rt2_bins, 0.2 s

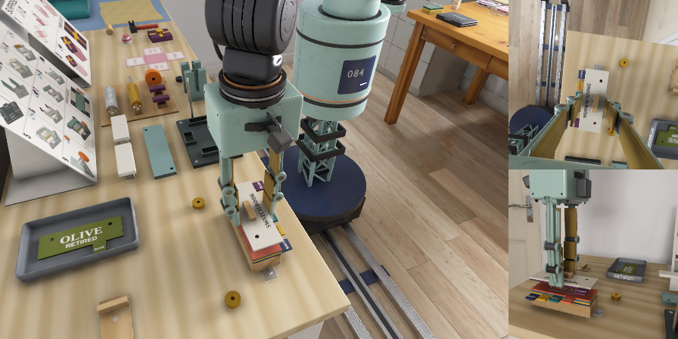R 562 -546 93, 0 0 -100, -1 -100 0, 55. Camera 933 -697 552, -68 28 -68, 38 93 1

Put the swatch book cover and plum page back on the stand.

0 128 128 125 128 128 128 192
